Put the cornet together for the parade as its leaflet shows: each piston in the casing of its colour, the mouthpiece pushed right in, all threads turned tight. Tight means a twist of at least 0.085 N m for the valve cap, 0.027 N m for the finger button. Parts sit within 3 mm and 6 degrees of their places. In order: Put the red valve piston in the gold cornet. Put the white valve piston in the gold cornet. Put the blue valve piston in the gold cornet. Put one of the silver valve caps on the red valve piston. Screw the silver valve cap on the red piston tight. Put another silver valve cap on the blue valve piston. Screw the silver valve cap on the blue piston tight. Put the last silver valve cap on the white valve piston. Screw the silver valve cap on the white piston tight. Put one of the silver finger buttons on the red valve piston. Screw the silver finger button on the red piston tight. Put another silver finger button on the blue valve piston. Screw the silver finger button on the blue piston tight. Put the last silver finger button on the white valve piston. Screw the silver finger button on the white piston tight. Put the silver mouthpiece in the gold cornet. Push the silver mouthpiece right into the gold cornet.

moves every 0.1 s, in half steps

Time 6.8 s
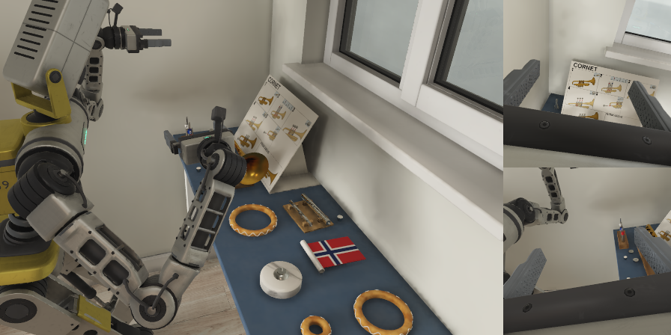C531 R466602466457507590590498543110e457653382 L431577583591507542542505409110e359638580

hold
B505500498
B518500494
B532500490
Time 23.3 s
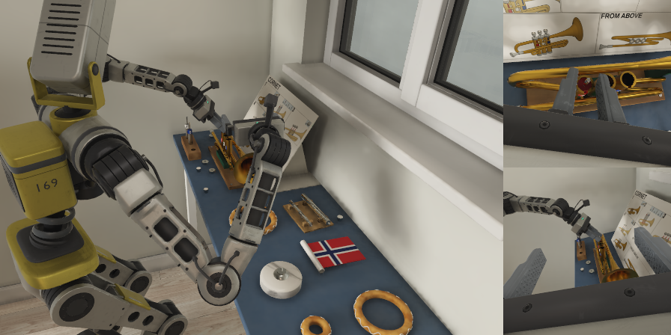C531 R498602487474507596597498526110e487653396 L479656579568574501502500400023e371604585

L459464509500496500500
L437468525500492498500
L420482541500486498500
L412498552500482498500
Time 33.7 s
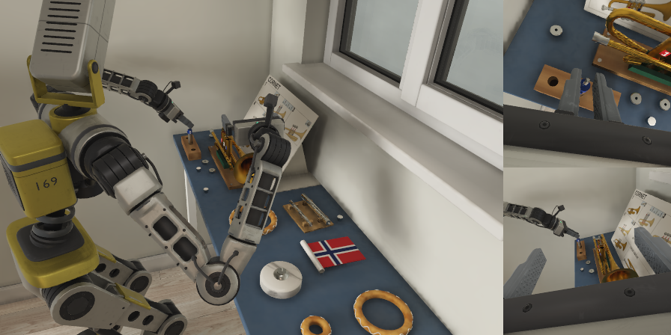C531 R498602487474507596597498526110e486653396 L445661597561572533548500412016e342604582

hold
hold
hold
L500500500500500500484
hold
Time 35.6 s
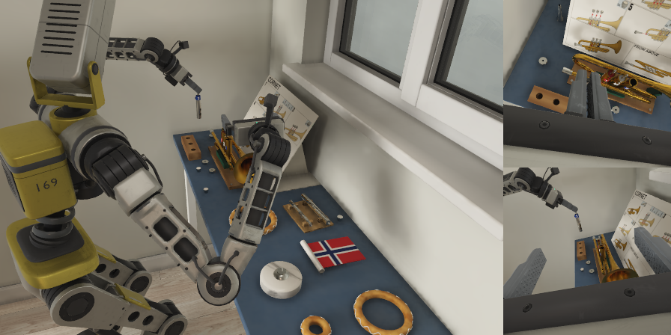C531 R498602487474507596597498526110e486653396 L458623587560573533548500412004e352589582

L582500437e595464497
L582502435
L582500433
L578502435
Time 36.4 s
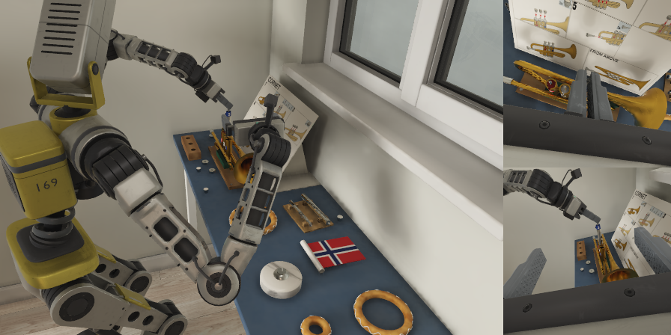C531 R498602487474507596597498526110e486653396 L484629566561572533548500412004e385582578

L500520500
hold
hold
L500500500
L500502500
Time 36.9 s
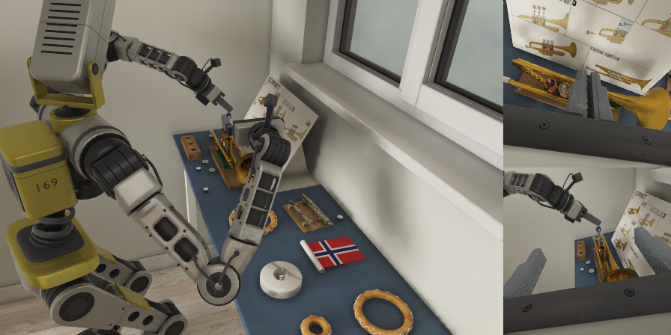C531 R498602487474507596597498526110e486653396 L484631566561572533548500412004e385583578

L500506500
L500510498
L500514498
L500520498
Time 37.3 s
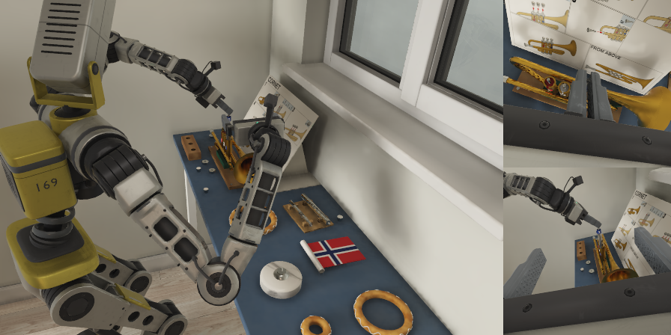C531 R498602487474507596597498526110e486653396 L484634566561572533548500412004e386584578

L500532500
L500544500
L500554500
L500556500e511522502
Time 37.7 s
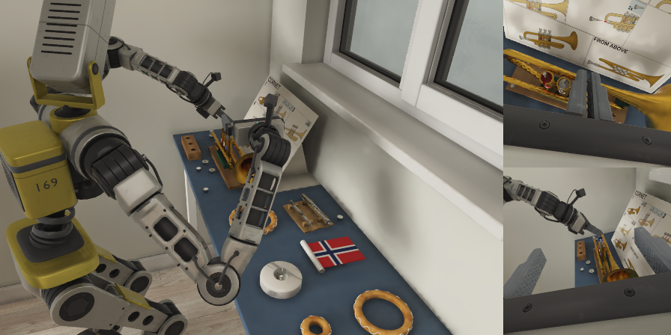C531 R498602487474507596597498526110e486653396 L484644566561572533548500412004e387589579

L500552500e509520503
L500546500e509520503
L500536500
L500526500
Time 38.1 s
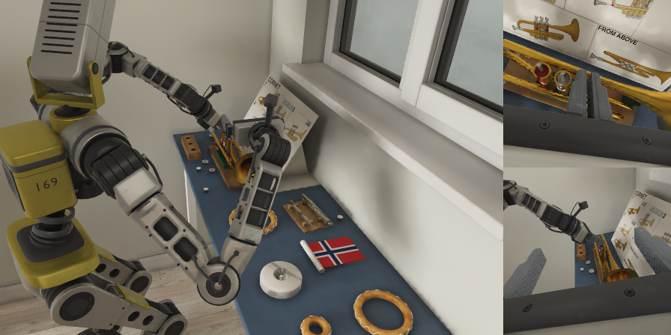C531 R498602487474507596597498526110e486653396 L484653566561572533548500412004e389593580

L500518500
L500514500
L500510500
L500508500
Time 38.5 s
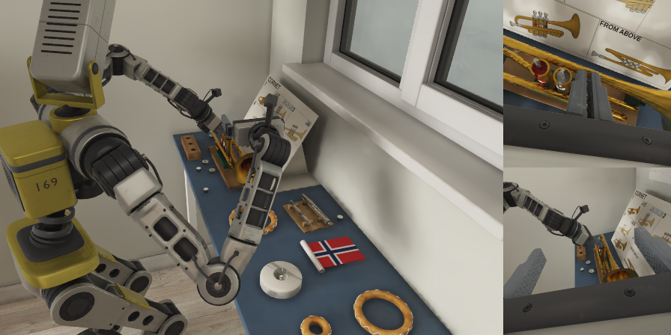C531 R498602487474507596597498526110e486653396 L484656566561572533547500412004e390595580

hold
hold
L500502500500498500520
hold
hold
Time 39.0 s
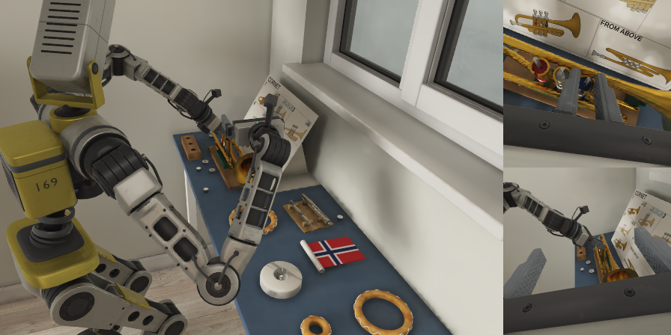C531 R498602487474507596597498526110e486653396 L484656566560572533548500412024e390595580

hold
L493490497
L480472489
L460476491500504500500
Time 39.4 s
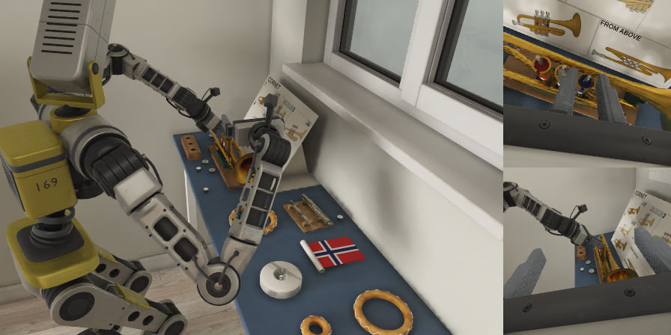C531 R498602487474507596597498526110e486653396 L482654565561572533548500412024e388594580

L440506503498508500500
L427540515498512502500e425516521
L425564523500516502500e420526518
L431578524500518500500
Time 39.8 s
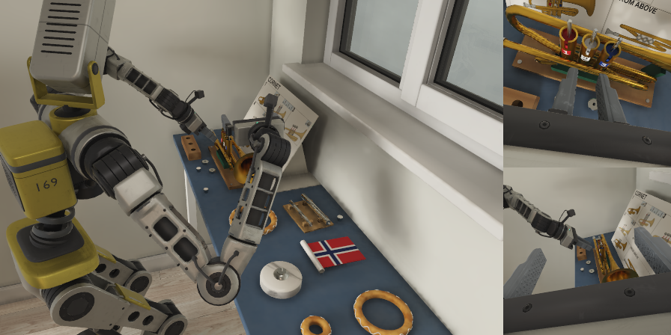C531 R498602487474507596597498526110e486653396 L467660567563573528540500408024e373597584

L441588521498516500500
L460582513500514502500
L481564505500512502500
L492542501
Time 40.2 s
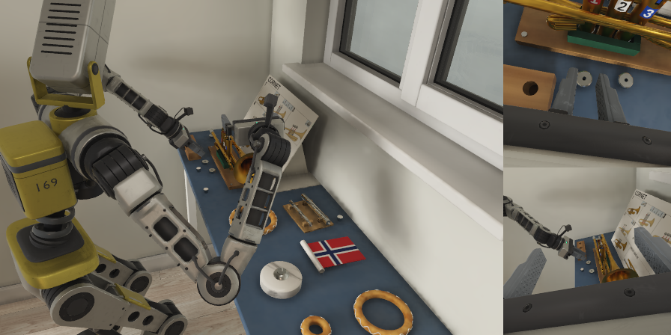C531 R498602487474507596597498526110e486653396 L458677570565573520530500405024e363607586

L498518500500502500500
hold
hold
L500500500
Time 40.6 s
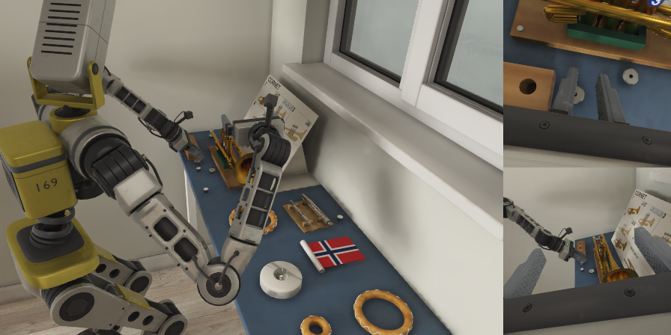C531 R498602487474507596597498526110e486653396 L458680570565573520529500404024e363608586

hold
L500486500
L500462498
L496460499500482500500
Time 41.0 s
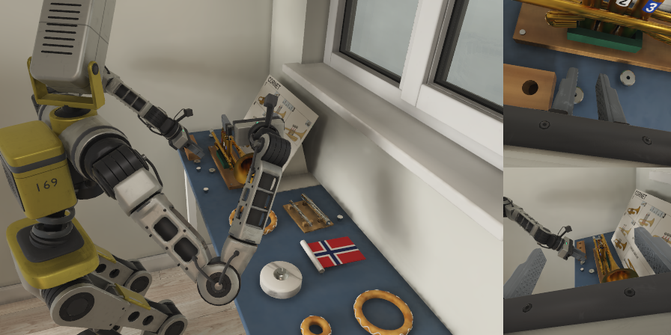C531 R498602487474507596597498526110e486653396 L458676570565573520529500404024e362606586

L492484499500452500500e536508500
L487508496498432502500e569518500
L485514495498424500500e588526491
L483518495500424500500e595530483
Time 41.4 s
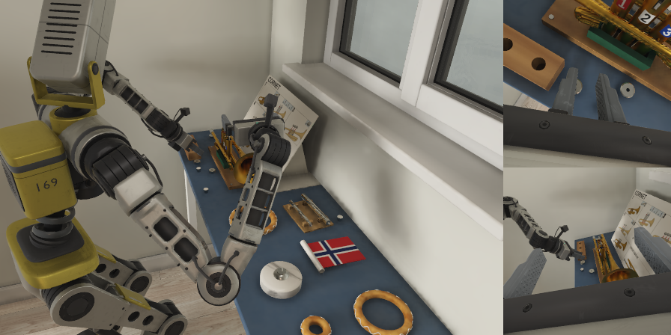C531 R498602487474507596597498526110e486653396 L455675570550574545568500427024e374609585

L483520497500424502500
L486520498500434502500
L489516498500450500500
L494510499500468500500
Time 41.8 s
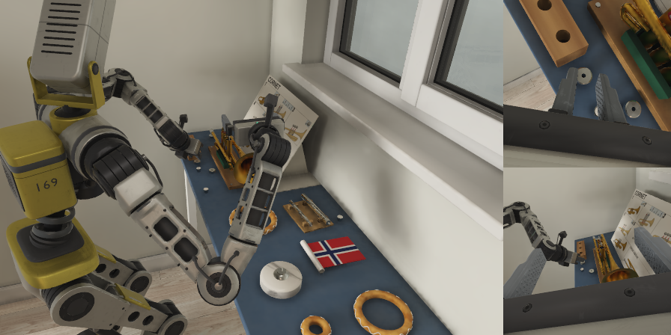C531 R498602487474507596597498526110e486653396 L452679569522574563594500467024e389616581

L498504500
hold
hold
L500500500500500500511
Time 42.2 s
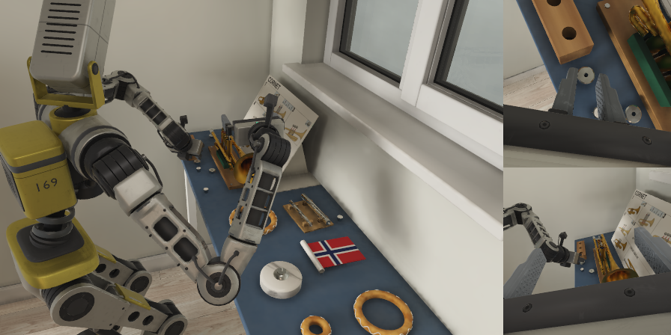C531 R498602487474507596597498526110e486653396 L452680569519574564596500472024e391617580

hold
hold
hold
L501504504
L504512511
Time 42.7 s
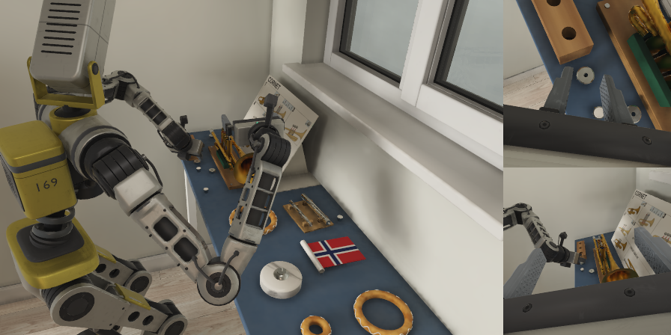C531 R498602487474507596597498526110e486653396 L452680569519574564596500472035e391617580

L505518517
L502518514
L501518508
L501518504
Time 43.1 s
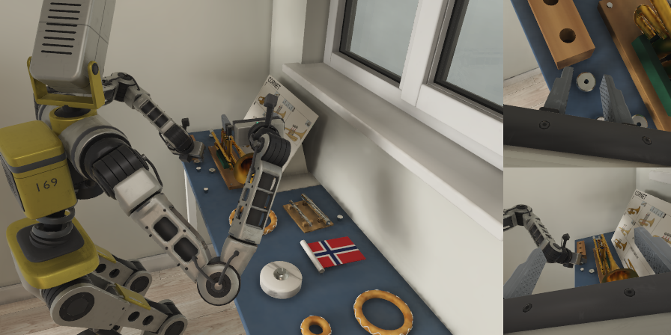C531 R498602487474507596597498526110e486653396 L453684572518574564596500472035e390619580

L500514500
hold
L502502500
hold
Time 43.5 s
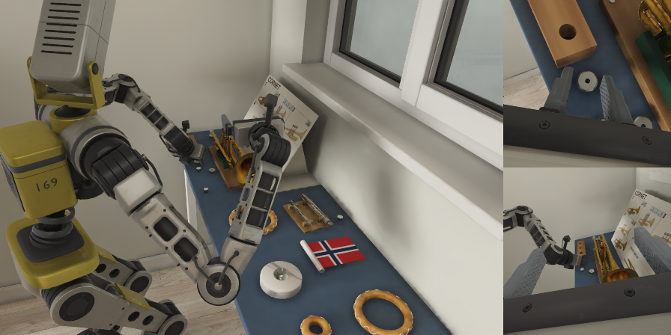C531 R498602487474507596597498526110e486653396 L453686572518574564596500472035e390620580

L500500500
L500500500500500500465
hold
L500500500
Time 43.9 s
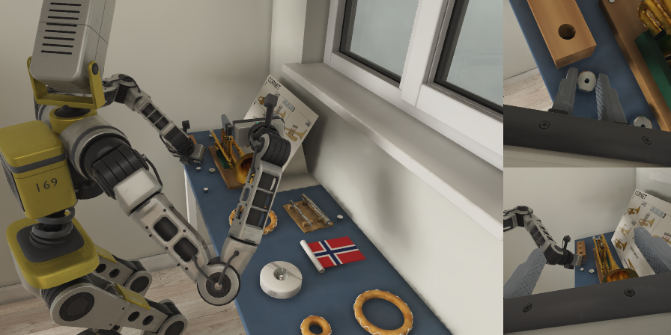C531 R498602487474507596597498526110e486653396 L453686572518574564596500472024e390620580

hold
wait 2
L500478500
L500454500e499470504
L500428500500494500500e499456506
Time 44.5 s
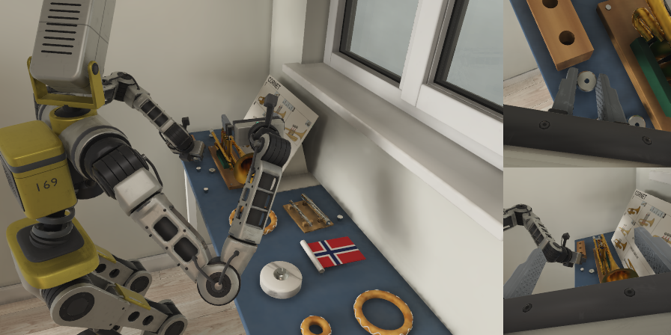C531 R498602487474507596597498526110e486653396 L453683572519574564596500472024e390617580

L500410502500488500500
L509402505500482500500
L522404510500480502500
L550422518500480502500
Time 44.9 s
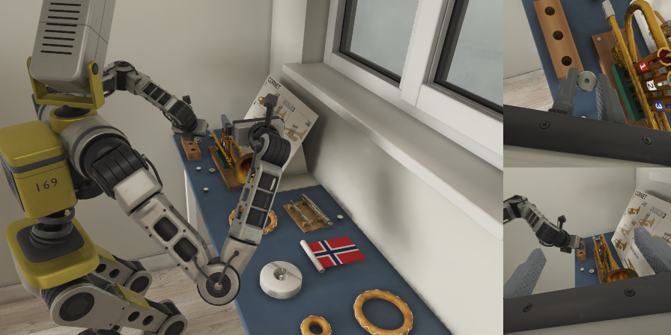C531 R498602487474507596597498526110e486653396 L455661573511574566599500484024e392608580

L571440522500482500500e560460469
L579452525500484500500e562454463
L573458524502486498500e558468461
L556470517502490498500e541488470
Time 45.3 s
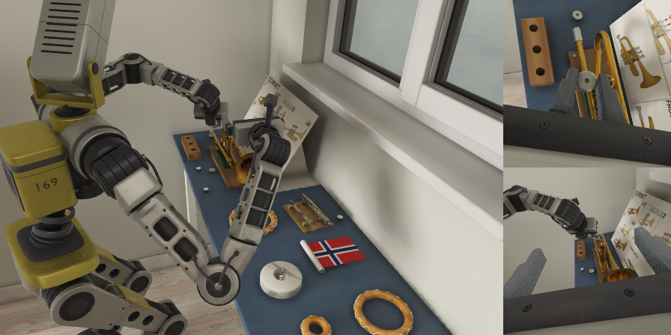C531 R498602487474507596597498526110e486653396 L471649578502574567600500497024e405600572

L539482511500494500500e532494476
L526498508500496500500
L517510507
L509512505502498498500
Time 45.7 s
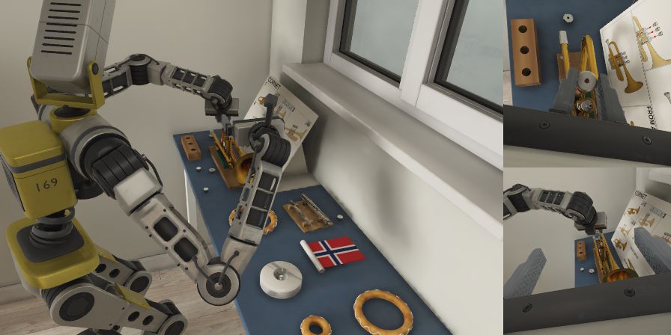C531 R498602487474507596597498526110e486653396 L477648580499575567600500501024e411599569

hold
L500500498500500500500
hold
hold
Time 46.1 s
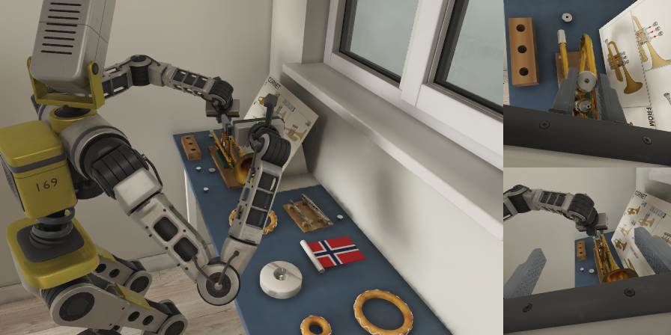C531 R498602487474507596597498526110e486653396 L478649580499574567600500501024e411600568

L500502500
L500504500
L500506500
L500508500
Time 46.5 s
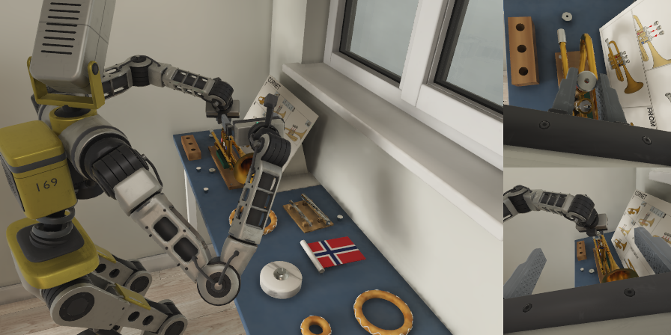C531 R498602487474507596597498526110e486653396 L478649580499574567600500501024e411600568

L500510500
L500514500
L500518500
L500522500
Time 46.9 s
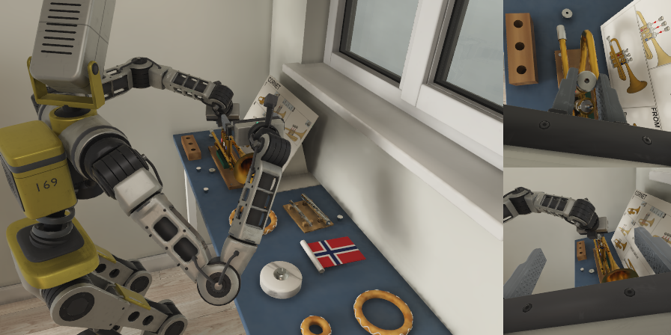C531 R498602487474507596597498526110e486653396 L478653580499574567600500501024e411602568

L500520500
L500516500
L500512500
L500508500
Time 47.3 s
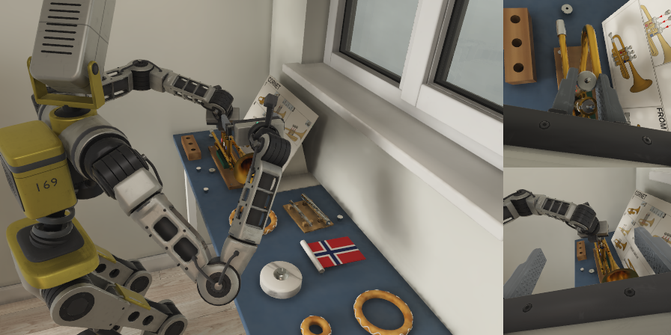C531 R498602487474507596597498526110e486653396 L478656580499574567600500501024e411604568

L500504500
hold
hold
L500500500500500500510
L500500500500500500504
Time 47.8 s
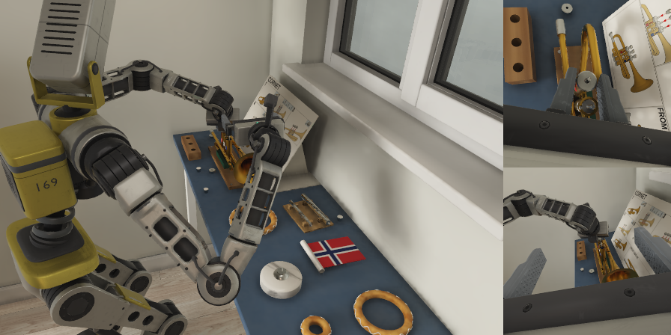C531 R498602487474507596597498526110e486653396 L478656580499574567600500501034e411604568

hold
hold
L500500500489490498500
L498502500471474497500
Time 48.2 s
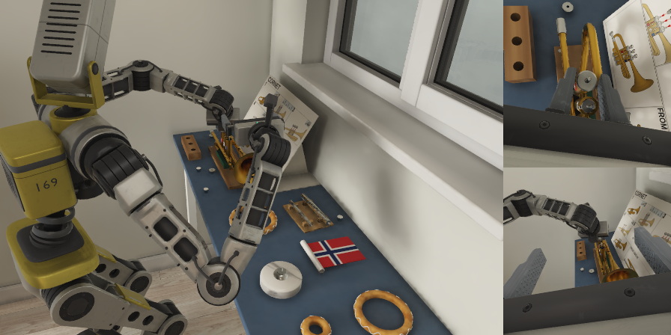C531 R498602487474507596597498526110e486653396 L478656580498576565600499504028e412604568

L498502498456460494500
L500502498447452487500
L499502496444448481500
L499504496445446475500
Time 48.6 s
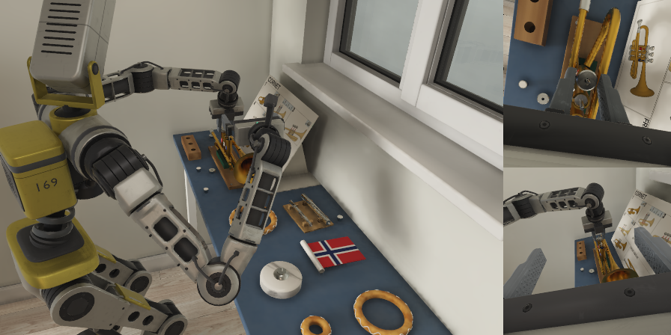C531 R498602487474507596597498526110e486653396 L478657580489595529592499538028e412607568

L502502498455444473500
L502502498468438479500
L502500498481436485500
L500500500493438493500
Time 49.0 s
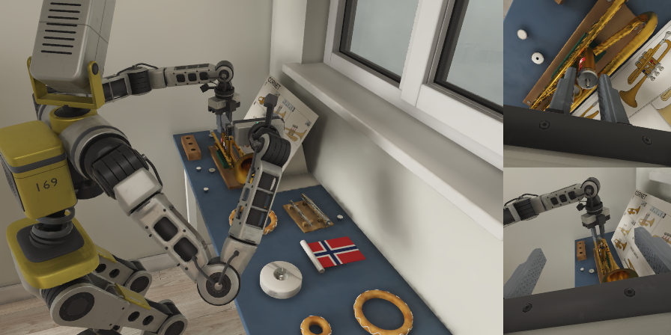C531 R498602487474507596597498526110e486653396 L478657579499600501565500576028e407610572

L500500500498452498500
L500500500500478500500
hold
hold
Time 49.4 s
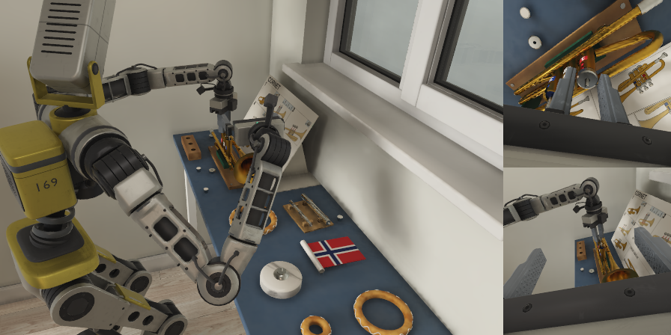C531 R498602487474507596597498526110e486653396 L478657579500600500547500588028e406611572

L500500500500500500472
hold
hold
hold
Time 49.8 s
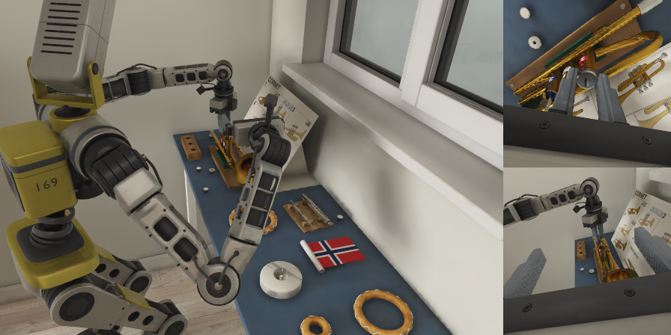C531 R498602487474507596597498526110e486653396 L478657579500600500547500588024e406611572

L500500500500526500500
L500500500500570500500
L500500500500602500500
L500500500500612500500
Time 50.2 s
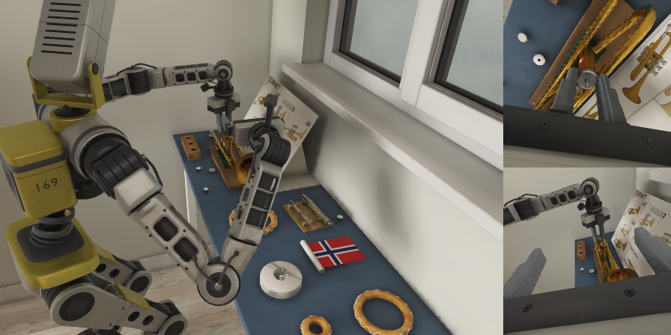C531 R498602487474507596597498526110e486653396 L478657579500600500574500567024e406610572

L500500500502612500500
L500500500502612500500
L500500500500612500500
L500500500500612500500
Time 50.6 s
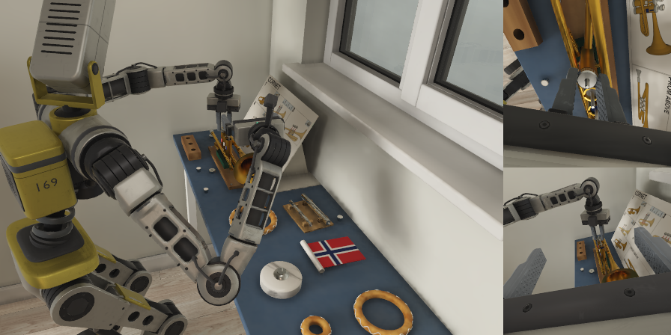C531 R498602487474507596597498526110e486653396 L478657579500600500597500478024e406609572

L500500500500612500500
L500500500500612498500
L500500500500612498500
L500500500498612500500
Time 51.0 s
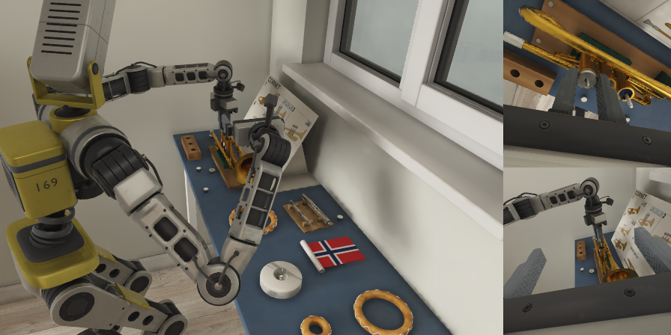C531 R498602487474507596597498526110e486653396 L478657579500600501548501412024e406609573

L500500500498612500500
L500500500498612500500
L500500500500612500500
L500500500500612500500
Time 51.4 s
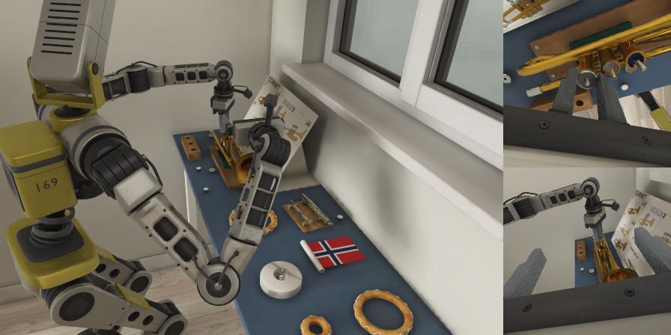C531 R498602487474507596597498526110e486653396 L478657579500600501466500406024e406608572

L500500500498612500500
L500500500498612500500
L500500500500612500500
L500500500500612500500
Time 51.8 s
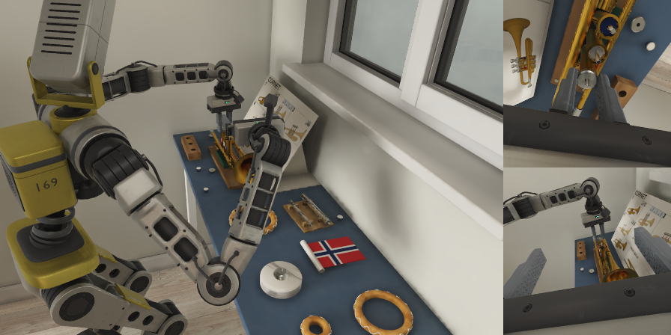C531 R498602487474507596597498526110e486653396 L478657579500600500407500463024e406608572

L500500500500612500500
L500500500500612500500
L500500500500612500500
L500500500500612500500
